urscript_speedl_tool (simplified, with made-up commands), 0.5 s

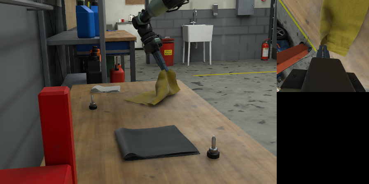R 110 237 1349, 42 86 -28, -64 50 57, 2. Camera 1104, -1 24 97, 100 3 0

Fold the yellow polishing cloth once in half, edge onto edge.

speedl(in_tool([0.011, 0.084, 0.002, 0.32, -0.04, -0.24]), a=5)
rq_move(241)
